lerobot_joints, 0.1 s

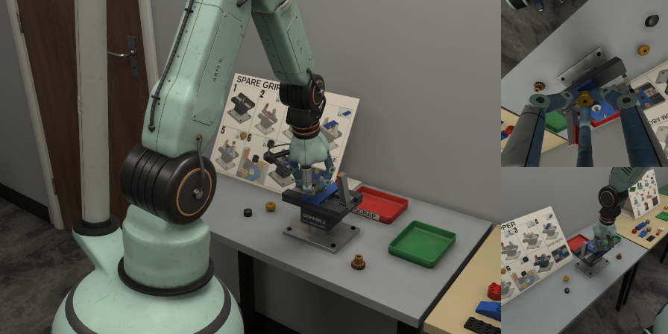R joints -18 16 128 -8 20 -19, 382 124 925, 16 4 -99, 72 68 15, 21, tips 0 -18 145, 16 9 146, -15 10 146. Torso joints 280. Base. Camera -366 -781 1562, 48 75 -44, 83 -55 -3
{"j1.pos": -17.6, "j2.pos": 15.7, "j3.pos": 127.9, "j4.pos": -7.8, "j5.pos": 19.7, "j6.pos": -18.7, "grip.pos": 14, "thumb_x.pos": 0.0, "thumb_y.pos": -17.6, "thumb_z.pos": 145.2, "index_x.pos": 16.3, "index_y.pos": 8.9, "index_z.pos": 146.0, "middle_x.pos": -15.5, "middle_y.pos": 10.5, "middle_z.pos": 146.2, "t1.pos": 280.3, "forward.pos": 0.0, "left.pos": 0.0, "turn_left.pos": 0.0}

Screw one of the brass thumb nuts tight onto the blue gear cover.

{"j1.pos": -17.4, "j2.pos": 15.7, "j3.pos": 127.8, "j4.pos": -6.8, "j5.pos": 19.6, "j6.pos": 9.5, "grip.pos": 4, "thumb_x.pos": 0.0, "thumb_y.pos": -4.8, "thumb_z.pos": 139.3, "index_x.pos": -1.7, "index_y.pos": -0.8, "index_z.pos": 135.4, "middle_x.pos": 0.9, "middle_y.pos": -1.5, "middle_z.pos": 135.6, "t1.pos": 280.3, "forward.pos": 0.0, "left.pos": -0.1, "turn_left.pos": 0.0}
